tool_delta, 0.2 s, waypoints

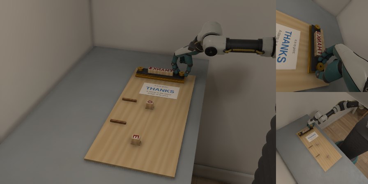R 192 607 1129, 0 100 0, -75 0 66, 28, tips 15 26 124, 24 68 125, 6 68 126, -10 40 62, -22 40 56. Base. Camera 654, 1 53 85, 100 -1 0

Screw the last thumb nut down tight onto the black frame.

R499500501500500502491t500505500i500495500m500495500r500500504l500499504 B500500500
